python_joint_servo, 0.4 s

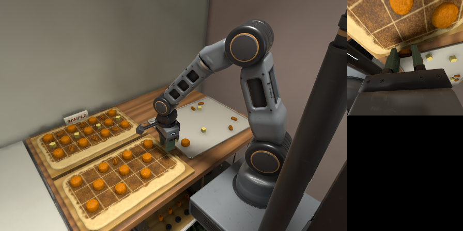R joints -18 15 127 -1 39 -59, 394 107 75, 0 -1 -100, 98 -22 0, 31. Torso joints 487. Base. Camera -134 545 670, 62 -55 -56, -66 -75 1
arm.servo_j([-0.316, 0.255, 2.217, -0.019, 0.673, -1.023])
arm.gripper.move(0.031)
torso.move(0.487)
base.move(0.000, 0.000, 0.000)

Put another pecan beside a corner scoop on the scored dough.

arm.servo_j([-0.583, 0.330, 2.091, -0.007, 0.725, -0.766])
arm.gripper.move(0.030)
